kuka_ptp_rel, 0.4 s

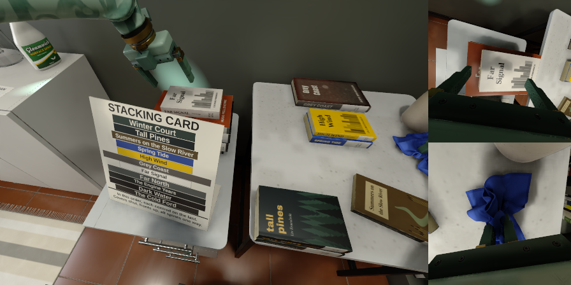R joints 84 50 -48 44 101 -116 26, 612 -558 781, 2 -1 -100, 0 -100 1, 15. L joints 132 40 -116 87 132 -71 59, 649 198 910, 24 -27 -93, -6 -96 26, 110. Torso joints 166. Base. Head 9 52. Camera 224 11 1189, 61 9 -78, 15 -99 0

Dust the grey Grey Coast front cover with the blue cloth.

R: PTP_REL {A1 5.91, A2 0.71, A3 0.22, A4 1.56, A5 5.16, A6 -10.45, A7 6.61}
R: GRIP(7.8)
L: PTP_REL {A1 -0.03, A2 -0.04, A3 0.00, A4 -0.06, A5 0.01, A6 0.00, A7 -0.02}
